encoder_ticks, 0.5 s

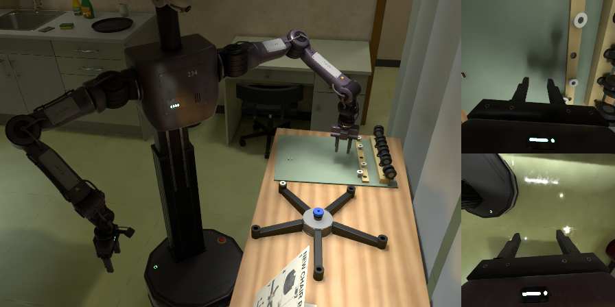R joints 69 79 -120 108 -41 -18 -128, 285 -381 2, 0 0 -100, 86 -50 0, 75. L joints 90 101 -123 78 -57 6 24, 241 652 84, 0 0 -100, 72 70 1, 38. Torso joints 830. Base. Camera 1361 -419 1127, -74 35 -58, 45 89 -4
2830,2944,679,3275,1580,1845,597,75,3070,3197,647,2938,1401,2121,2316,38,830,0,0,2048

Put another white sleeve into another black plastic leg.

2830,2944,679,3274,1580,1845,597,75,3071,3187,625,2855,1409,2172,2503,38,830,0,0,2048
